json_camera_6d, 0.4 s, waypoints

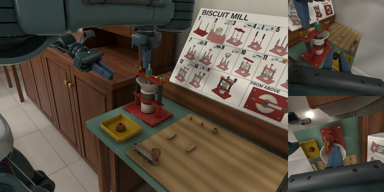R 9 -120 810, -2 88 47, 72 -31 62, 0. L -126 -79 752, 81 58 -12, -42 41 -81, 17. Base. Camera 466, 3 -88 -47
{"right": {"position": [0.009, -0.120, 0.810], "rotation": [-0.690, -0.351, 0.633, 0.723, -0.307, 0.619], "gripper": 0.000}, "left": {"position": [-0.126, -0.079, 0.752], "rotation": [0.418, -0.707, -0.570, -0.418, 0.408, -0.812], "gripper": 0.017}, "base": [0.000, 0.000, 0.000]}

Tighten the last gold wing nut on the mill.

{"right": {"position": [-0.027, -0.114, 0.795], "rotation": [-0.684, -0.353, 0.639, 0.729, -0.304, 0.613], "gripper": 0.000}, "left": {"position": [-0.126, -0.080, 0.753], "rotation": [0.418, -0.707, -0.570, -0.418, 0.408, -0.812], "gripper": 0.000}, "base": [0.000, 0.000, 0.000]}
